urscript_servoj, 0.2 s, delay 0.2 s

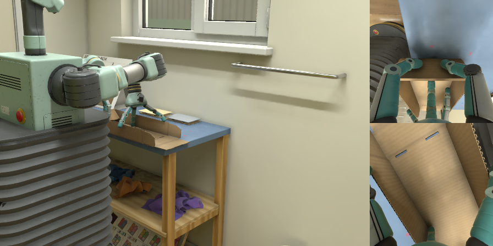R joints 96 -8 -107 64 -116 116 88, 496 45 30, -9 -29 -95, -57 80 -19, 142, tips 0 -110 127, 96 56 128, -96 55 128. L joints 74 56 -69 104 -125 111 42, 478 281 38, 0 -20 -98, 86 51 -10, 48, tips 0 30 146, 26 -15 146, -31 -18 146. Torso joints 260. Base. Camera -593 -1152 483, 73 63 -26, 66 -75 2
servoj([1.6749, -0.1455, -1.8658, 1.1252, -2.0228, 2.0203, 1.5287]) # right
rq_move(0) # right
set_thumb([0.000, -0.110, 0.127]) # right
set_index([0.096, 0.056, 0.128]) # right
set_middle([-0.096, 0.055, 0.128]) # right
servoj([1.2861, 0.9748, -1.2067, 1.8189, -2.1889, 1.9288, 0.7356]) # left
rq_move(169) # left
set_thumb([0.000, 0.030, 0.146]) # left
set_index([0.026, -0.015, 0.146]) # left
set_middle([-0.031, -0.018, 0.146]) # left
set_torso([0.260])
set_base([0.000, 0.000, 0.0000])

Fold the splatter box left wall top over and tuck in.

servoj([1.6514, -0.1363, -1.8608, 1.1063, -2.0034, 2.0166, 1.5035]) # right
set_thumb([0.000, -0.102, 0.133]) # right
set_index([0.096, 0.055, 0.129]) # right
set_middle([-0.092, 0.054, 0.131]) # right
servoj([1.3637, 0.9053, -1.3447, 1.8434, -2.3541, 2.0365, 0.7820]) # left
rq_move(194) # left
set_thumb([0.000, 0.023, 0.145]) # left
set_index([0.019, -0.011, 0.144]) # left
set_middle([-0.024, -0.014, 0.144]) # left
set_base([0.000, 0.000, 0.0001])
